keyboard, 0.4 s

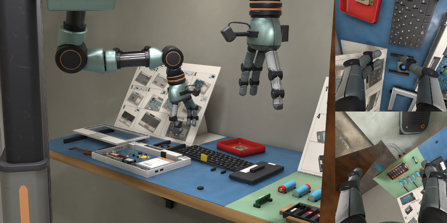R 182 163 944, 0 100 0, -21 0 98, 126, tips 0 -75 146, 12 74 147, -12 74 147. L 60 382 1611, 20 98 8, -62 19 -76, 42, tips 0 30 145, 12 -29 146, -12 -29 147. Base. Camera 467, 0 20 98, 100 0 0

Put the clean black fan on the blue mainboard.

L> a57 f26 w6 k4 q5 j9
